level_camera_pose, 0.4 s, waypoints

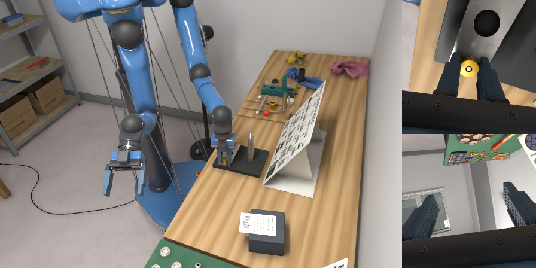R -297 678 620, -6 42 -90, 100 0 -7, 94. L 14 894 964, 0 100 0, 97 0 -23, 27. Base. Camera 1717, -6 61 79, 100 10 0
R426670405494542410600500493094 L503723491500600500597500477027 B500500500

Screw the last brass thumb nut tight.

L503724490500600500581500441000
